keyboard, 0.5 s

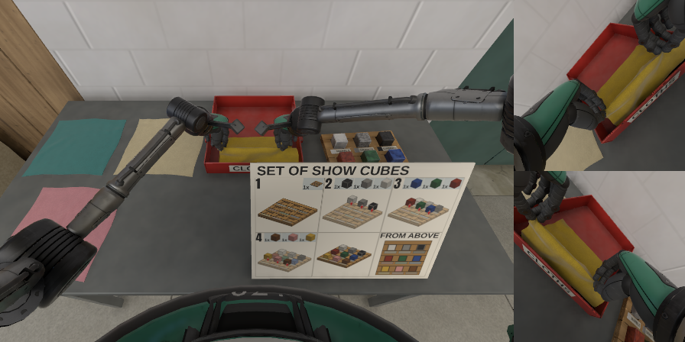R 75 538 470, 2 100 -4, -26 4 97, 0, tips 15 42 122, 21 55 124, 4 54 124, -13 52 122, -28 54 109. L -105 534 469, -1 100 -4, -25 -4 -97, 0, tips 15 -40 123, 21 -54 125, 4 -53 124, -13 -50 122, -28 -52 109. Base. Head 0 54. Camera 620, 0 82 58, 100 0 0

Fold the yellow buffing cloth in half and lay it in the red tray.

R> d1 f14 w37 i3 L> d2 f16 w37 i3
